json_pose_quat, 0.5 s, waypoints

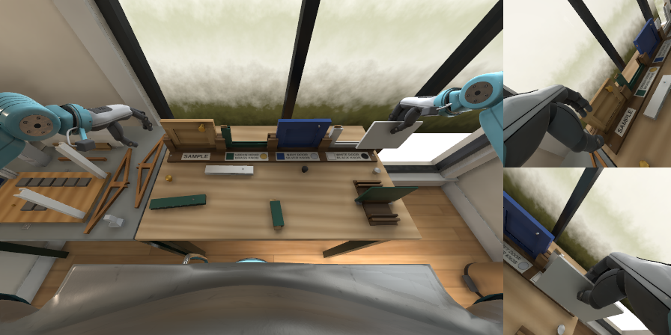R 527 -463 248, -1 1 -100, 100 -1 -1, 1, tips 15 38 124, 23 54 126, 6 55 125. L 483 340 263, 19 -8 -98, -91 37 -20, 49, tips 15 -15 124, 24 -79 126, 6 -78 125. Base. Head 0 56. Camera 114 0 632, 56 0 -83, 0 -100 0
{"right": {"position": [0.527, -0.463, 0.248], "rotation": [0.005, -0.709, -0.705, 0.001], "gripper": 0.001, "thumb": [0.015, 0.038, 0.124], "index": [0.023, 0.054, 0.126], "middle": [0.006, 0.055, 0.125]}, "left": {"position": [0.483, 0.340, 0.263], "rotation": [0.057, -0.554, 0.826, -0.085], "gripper": 0.049, "thumb": [0.015, -0.015, 0.124], "index": [0.024, -0.079, 0.126], "middle": [0.006, -0.078, 0.125]}, "base": [0.000, 0.000, 0.000], "head": [0.000, 0.978]}

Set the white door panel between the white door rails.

{"right": {"position": [0.644, -0.445, 0.262], "rotation": [-0.045, -0.715, -0.697, 0.009], "gripper": 0.000, "thumb": [0.016, 0.050, 0.120], "index": [0.022, 0.047, 0.123], "middle": [0.006, 0.050, 0.123]}, "left": {"position": [0.483, 0.340, 0.262], "rotation": [0.057, -0.554, 0.826, -0.086], "thumb": [0.016, -0.015, 0.124]}}
